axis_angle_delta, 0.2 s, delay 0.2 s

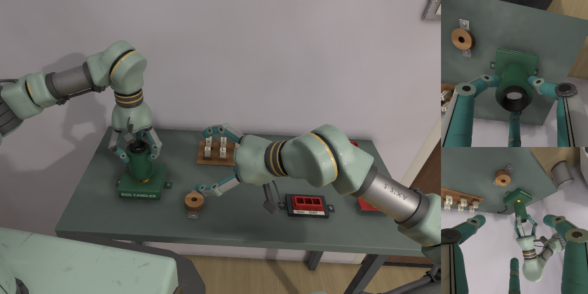R 417 -126 206, 39 72 -57, -46 69 56, 110, tips 0 -63 147, 55 31 147, -54 31 147. L 507 88 120, 0 0 -100, -73 68 0, 52, tips 0 34 146, 30 -17 146, -29 -17 146. Camera -43 -192 641, 76 10 -64, 16 -99 4

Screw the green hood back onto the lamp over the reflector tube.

right gripper: 11.0; thumb: 0.0 0.0 0.0; index: 0.0 0.0 0.0; middle: 0.0 0.0 0.0
left position: 0.0 0.0 -0.7; gripper: 3.7; thumb: 0.1 -2.5 -0.9; index: -3.0 2.0 -1.6; middle: 2.6 1.6 -1.3
